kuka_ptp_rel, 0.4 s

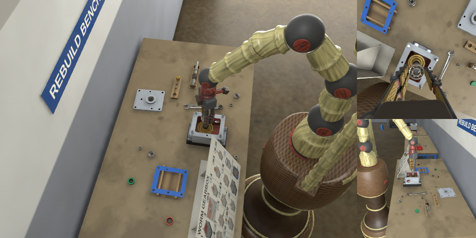R joints -13 4 33 107 0 36 -38, 485 108 196, 0 0 -100, 78 -62 0, 45. Torso joints 325. Base. Camera 112 830 1465, 32 -43 -85, -84 -55 -4

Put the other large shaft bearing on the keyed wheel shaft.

PTP_REL {A1 0.25, A2 0.37, A3 0.17, A4 -0.19, A5 0.68, A6 -0.25, A7 10.88}
GRIP(35.9)
